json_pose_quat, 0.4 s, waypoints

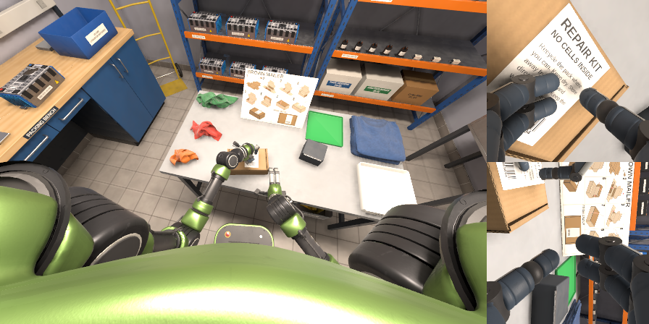R 392 -109 179, 95 3 -31, 31 1 95, 14, tips 0 -16 146, 12 15 147, -12 15 146. L 527 -23 91, 34 -32 -88, 64 -60 47, 17, tips 0 19 145, 12 -16 145, -12 -16 146. Base. Camera 92 3 869, 45 3 -89, 6 -100 0
{"right": {"position": [0.392, -0.109, 0.179], "rotation": [0.412, 0.562, 0.581, 0.420], "gripper": 0.014, "thumb": [0.000, -0.016, 0.146], "index": [0.012, 0.015, 0.147], "middle": [-0.012, 0.015, 0.146]}, "left": {"position": [0.527, -0.023, 0.091], "rotation": [0.223, 0.891, 0.385, 0.096], "gripper": 0.017, "thumb": [0.000, 0.019, 0.145], "index": [0.012, -0.016, 0.145], "middle": [-0.012, -0.016, 0.146]}, "base": [0.000, 0.000, 0.000]}

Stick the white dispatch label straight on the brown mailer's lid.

{"right": {"position": [0.386, -0.170, 0.189], "rotation": [0.441, 0.604, 0.539, 0.389], "gripper": 0.049, "thumb": [0.000, -0.035, 0.146], "index": [0.012, 0.033, 0.147], "middle": [-0.012, 0.033, 0.146]}, "left": {"position": [0.527, -0.023, 0.097], "rotation": [0.223, 0.891, 0.384, 0.095], "gripper": 0.062, "thumb": [0.000, 0.034, 0.145], "index": [0.012, -0.047, 0.146], "middle": [-0.012, -0.045, 0.147]}}
